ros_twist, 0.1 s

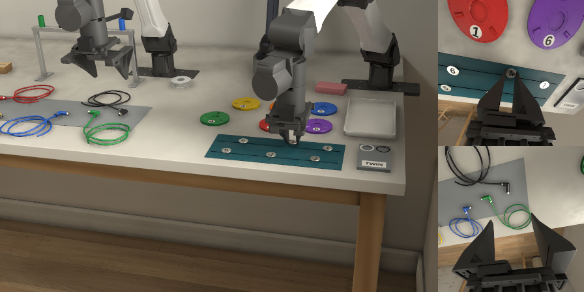R 397 -294 122, -3 1 -100, 2 100 1, 75. L 431 131 14, -2 0 -100, 0 100 0, 19. Camera 1526 290 570, -85 -25 -46, -26 96 -4

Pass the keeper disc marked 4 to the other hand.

right_twist: {linear: {x: -0.018, y: 0.061, z: -0.007}, angular: {x: 0.37, y: -0.06, z: -0.05}}
right_gripper: {position: 0.062}
left_twist: {linear: {x: -0.006, y: -0.002, z: -0.002}, angular: {x: -0.14, y: -0.13, z: -0.23}}
left_gripper: {position: 0.017}
